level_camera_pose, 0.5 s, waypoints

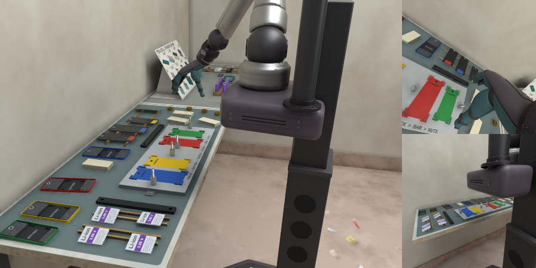R -47 380 1325, 0 100 0, -94 0 34, 96, tips 15 -12 123, 21 106 124, 4 106 125, -13 107 122, -28 104 102. Base. Camera 573, 0 39 92, 100 -1 0
R488595581500600500406500534096t500500500i500500500m500500500r500500500l500500500 B500500500

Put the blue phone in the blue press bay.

R488597581500600500406500534096
